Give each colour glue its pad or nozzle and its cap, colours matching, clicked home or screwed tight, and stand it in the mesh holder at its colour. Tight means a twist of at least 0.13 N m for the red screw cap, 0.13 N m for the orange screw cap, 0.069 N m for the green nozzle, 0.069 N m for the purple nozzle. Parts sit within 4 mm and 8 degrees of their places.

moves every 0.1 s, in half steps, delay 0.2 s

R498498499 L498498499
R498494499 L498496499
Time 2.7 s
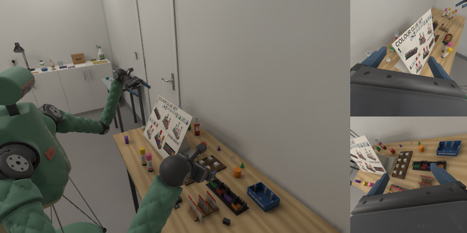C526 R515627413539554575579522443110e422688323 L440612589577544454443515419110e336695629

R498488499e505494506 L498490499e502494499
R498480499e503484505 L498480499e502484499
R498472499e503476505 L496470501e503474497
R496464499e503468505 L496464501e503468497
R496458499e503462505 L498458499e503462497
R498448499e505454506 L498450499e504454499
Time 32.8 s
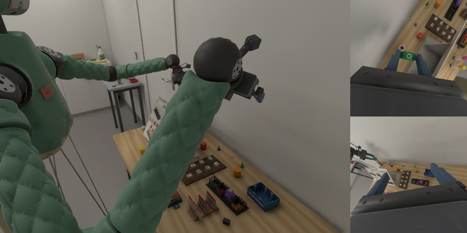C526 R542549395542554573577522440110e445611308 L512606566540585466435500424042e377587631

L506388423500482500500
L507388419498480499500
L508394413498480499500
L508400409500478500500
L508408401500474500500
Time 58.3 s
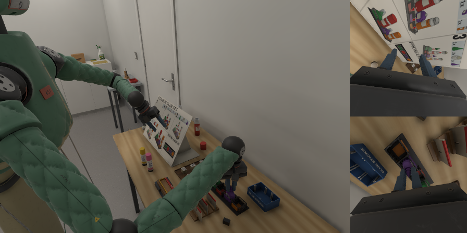C526 R548672426500600500400500505015e452632344 L469644518550586503584452476060e379598626

hold
R499502498
hold
R499500498
R499498498500500500513
hold
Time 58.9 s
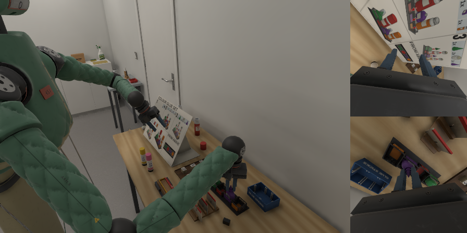C526 R549672426500600500401500517015e452633345 L469644518550586503584452476060e379598626

hold
R498496499
R498496499501496498500
R498496499501468498500
R499496498500436500500
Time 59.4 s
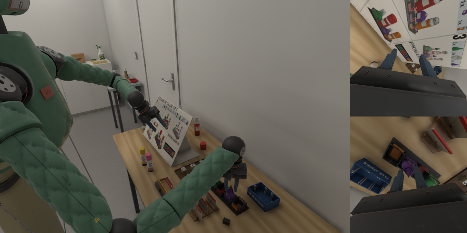C526 R549672426500600500401500517028e452633345 L469644518550586503584452476060e379598626

R499496498500410500500
R499496498500396500500
R499498498500392500500
R499496498500390500500
R498496499500390500500e523468492
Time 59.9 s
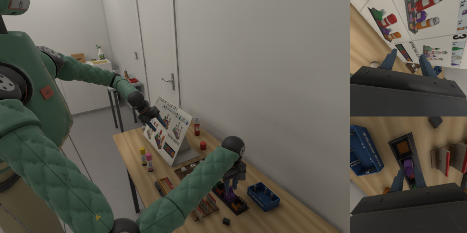C526 R549672426501600499418500443028e457624338 L469644518550586503584452476060e379598626

R498496499500388500500
R498496499501388502500
R499496498499390502500
R499498498500392500500
R498498499500388500500
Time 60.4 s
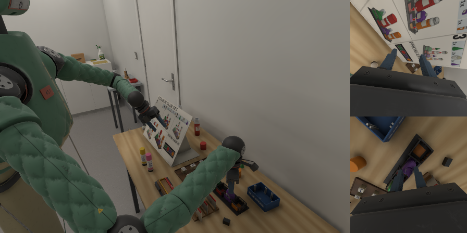C526 R549672425500600500492500400028e461616334 L469644518550586503584452476060e379598626

R498496499502390501500
R498494499502388501500
R498496499500388500500
R498498499500390500500
R498496499500390500500
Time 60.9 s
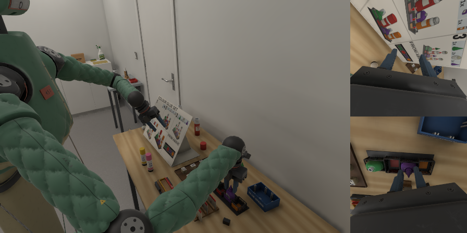C526 R548672426500600500585500447028e466606330 L469644518550586503584452476060e379598626

R499496498500392500500e513484506
R498496499500402500500
R498498499500414500472
R498496499500448500500
R498496499
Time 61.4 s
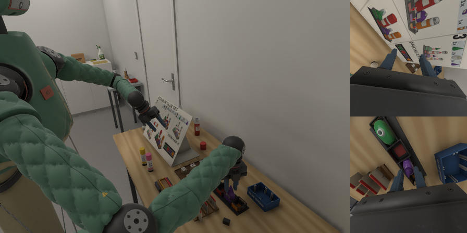C526 R549672426500600500594500533028e468600328 L469644518550586503584452476060e379598626

hold
R498500499502504501500
R498502499502524501500
R498504499500550500500
R498504499500580500500
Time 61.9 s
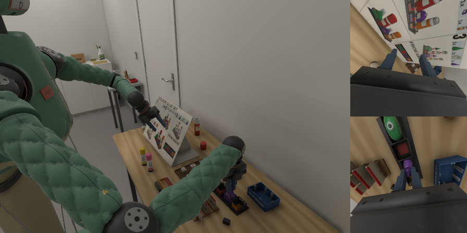C526 R549672425500600500593500536015e468600328 L469644518550586503584452476060e379598626

R498504499500602500500
R498504499500614500500
R498504499500616500500
R498504499502614501500
R498504499502618499500
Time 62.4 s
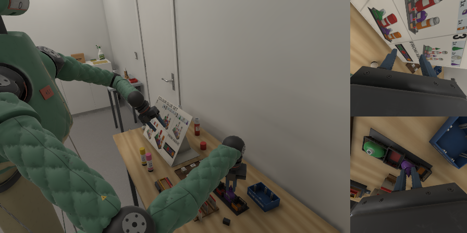C526 R549672426500600499589500454015e466605330 L469644518550586503584452476060e379598626

R498504499501616498500
R498504499500618500500e485544527
R498504499502616501500
R498504499502616499500
R498504499501616498500
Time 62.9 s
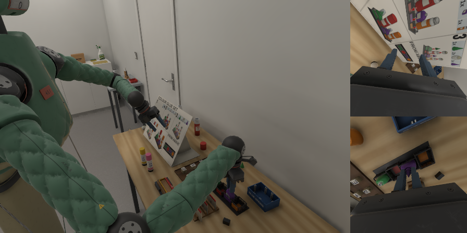C526 R548672426500600499518499402015e463612332 L469644518550586503584452476060e379598626

R500504500500616500500
R501504498502616501500
R501504498502614499500e480546536
R499504498501600498500
R498504499501590498500
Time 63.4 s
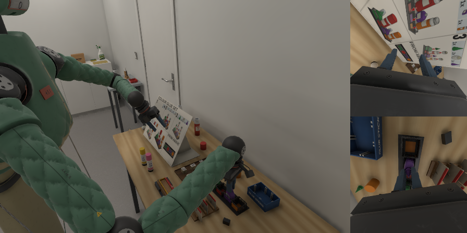C526 R549672426500600500421500439015e457624338 L469644518550586503584452476060e379598626

R498504499500578500500
R499504498502572501500
R501504498501564498500
R499504498501556498500
R499504498501534498500
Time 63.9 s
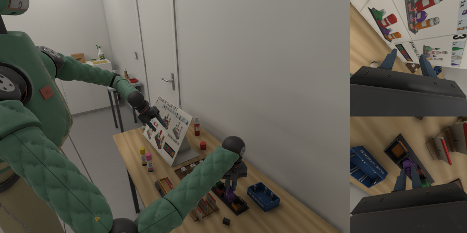C526 R548672426500600500400500503015e453631343 L469644518550586503584452476060e379598625

hold
hold
R501500498500474500500
R501498498500450500513
R499498498500458500500
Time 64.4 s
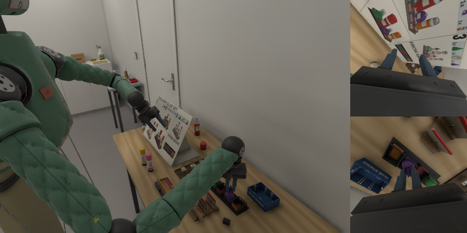C526 R548672426501600500401501515015e452633344 L469644518550586503584452476060e379598625

hold
hold
R498494499
R498484499
R498468499
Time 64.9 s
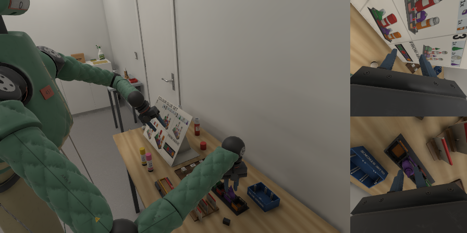C526 R549672426501600500400500492028e454630342 L469644518550586503584452476060e379598626

R498444499
R499424502501494498500e530468497
R509424513502472494500e540448488
R516438525501444488500e543446493
R525458540501420482500
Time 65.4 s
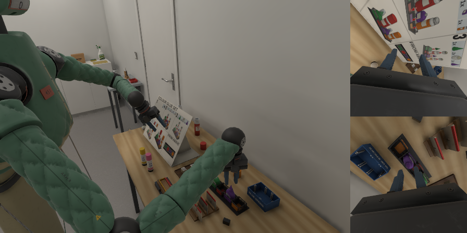C526 R549661426501600500401501489028e456626341 L469644518550586503584452476060e379598626

R528470549497404479500
R528480549494400478500
R527486548489398479512
R524492543486398482500
R524496543484398483500
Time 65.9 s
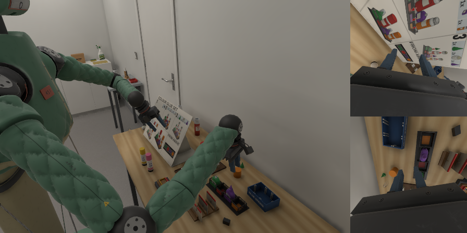C526 R556653437517599504438513423028e465614338 L469644518550586503584452476060e379598626

R523498539481398485500
R519500538479398486500
R517502536476398488500
R517506536476398489500
R518506534475400491500
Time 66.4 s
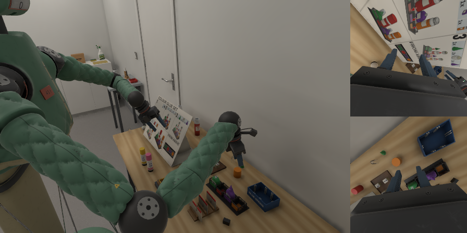C526 R562653448525597507524500403040e473604341 L469644518550586503584452476060e379598626

R517506536475398491500
R517508536475396491500
R516510533475398493500
R516512533474400495500
R516512535474398495500
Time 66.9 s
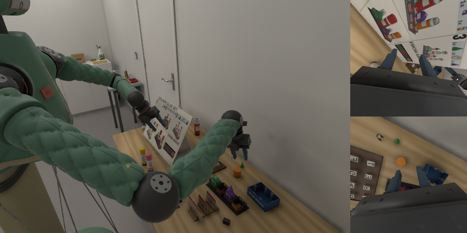C526 R567656458525596508593478470040e481594350 L469644518550586503584452476060e379598626

R515516537476396498500
R516518535475398502500
R517522538476398504500
R516524540477396508500
R515526537480402511500
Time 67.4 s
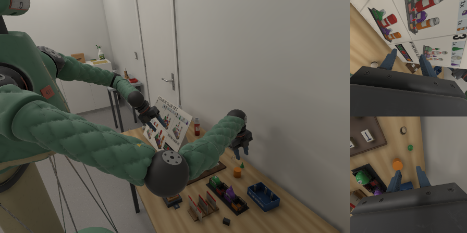C526 R571661467519598507584480551040e487588359 L469644518550586503584452476060e379598626

R513528537481404516500
R513526530488416515500
R509522527490428514500
R505520514496454509500
R500516506497476503500
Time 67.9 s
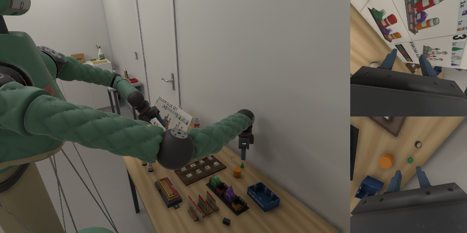C526 R576669477502600501515499599040e492584384 L469644518550586503584452476060e379598625

R499510498499492502500
hold
R499498498500500500500
hold
hold
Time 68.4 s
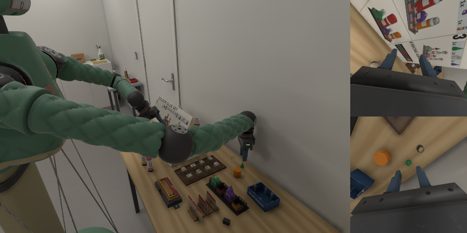C526 R576672479500600500504500600040e492585388 L469644518550586503584452476060e379598625

hold
hold
R497496495
hold
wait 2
R498506499
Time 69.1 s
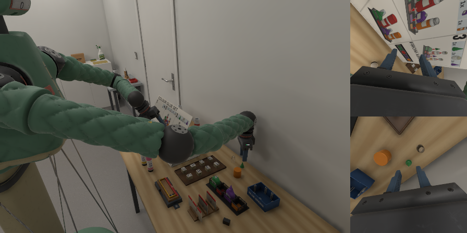C526 R576672478500600500504500600040e492585388 L469644518550586503584452476060e379598625

R498518499
R498536499500498500500
R498548499
R496548499
R499536496
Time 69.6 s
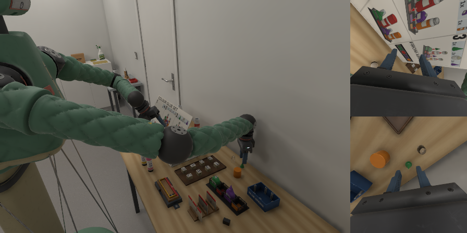C526 R576678479500600500503500600040e491587390 L469644518550586503584452476060e379598625

R499524498
R496514499
R497504497
hold
R499496498501500498474
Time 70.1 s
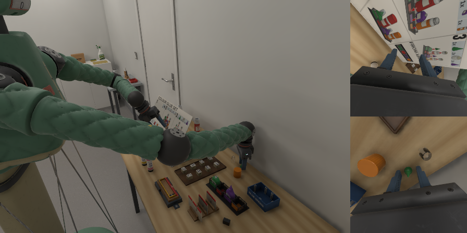C526 R576686479500600500503500600040e489591393 L469644518550586503584452476060e379598625

hold
hold
hold
hold
hold
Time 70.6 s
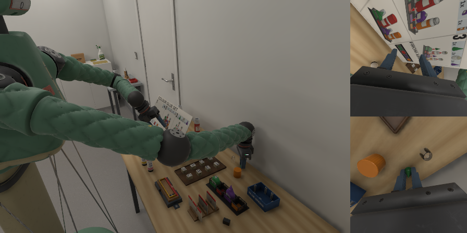C526 R576686479501600500503500600015e489591393 L469644518550586503584452476060e379598625

R499484498
R499470498
R495458495502498499500
R490456491503496497500
R481456476503488490500e498494452
R468456465505480483500e496496420
R454452448506470477500
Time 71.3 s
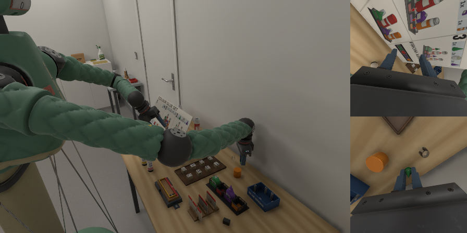C526 R575678478503600501501499600015e490588384 L469644518550586503584452476060e379598625

R439444441505462474500
R424440436501456482500
R412436433495450488500
R408438434490448499500
R406446434487448509500
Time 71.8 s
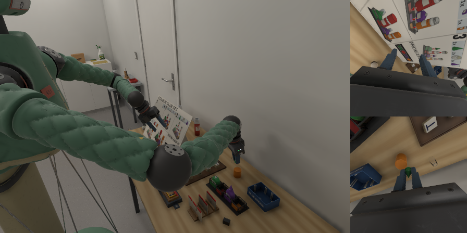C526 R561665464520598507469499595015e487580350 L469644518550586503584452476060e379598626

R408458434486452521500
R420478444487462527500
R442504460489476524500 L499498498
R463528474493486517500
R481536487496494509500
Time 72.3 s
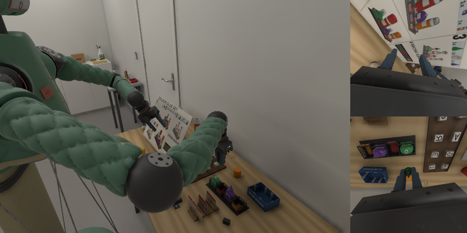C526 R541655450508600504436502577015e483573336 L469644518550586503584452476060e379598626

R493530496
R498516499
hold
hold
hold
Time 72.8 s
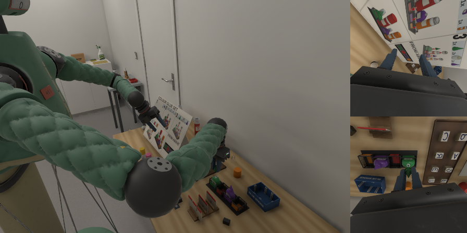C526 R536662446501600501432500573015e482575335 L469644518550586503584452476060e379598626

R500504500500500500492
R500514500500500500492
R500526500500500500492
R500536500
R498534499
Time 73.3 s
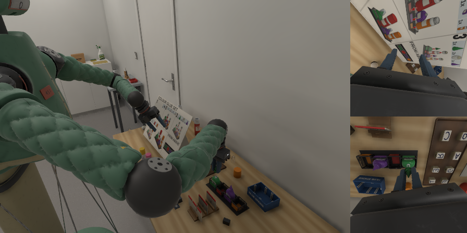C526 R536664447501600500432500573015e482576336 L469644518550586503584452476060e379598626

R499526498
R499516498
R499512498500504500500
R498504499500524500500
R498502499500548500500
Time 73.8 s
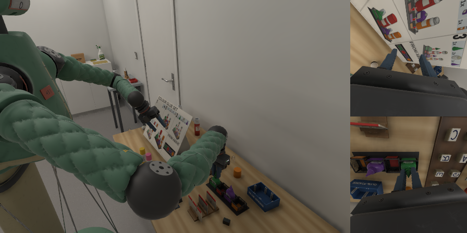C526 R537672447500600500432500574015e482580338 L469644518550586503584452476060e379598626

R498502499502578501500
R498502499502598501500
R499502498502608501500
R496502499501610502500
R496502499501612502500
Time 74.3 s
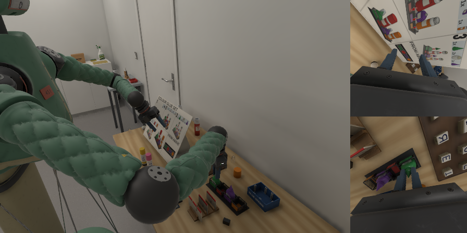C526 R537672447501600500484500599015e481583338 L469644518550586503584452476060e379598626

R496502499502610501500
R496502499502612501500
R496502499502612501500
R496502499502612501500
R498502499502610501500
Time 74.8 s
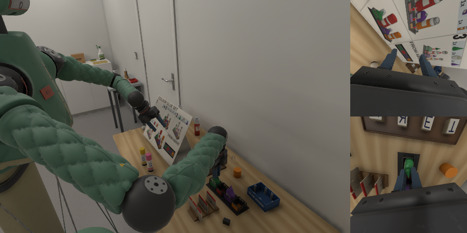C526 R537672447501600501580499561015e478590337 L469644518550586503584452476060e379598626

R498502499501610502500
R498502499499612502500
R498502499500610500500
R498502499500610500500
R498502499502612501500
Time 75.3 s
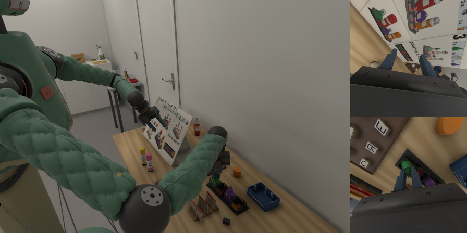C526 R537672447500600500598500478015e475596337 L469644518550586503584452476060e379598626

R498502499502612501500
R498502499500610500500
R498502499500612500500
R498502499502612501500
R499502498502612501500
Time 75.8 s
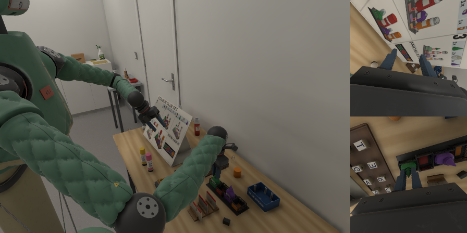C526 R536672447500600500528500404015e471605339 L469644518550586503584452476060e379598625

R499502498500612500500
R498502499500612500500e489532520
R498502499500612500500
R499502498502612501500
R499502498502612501500
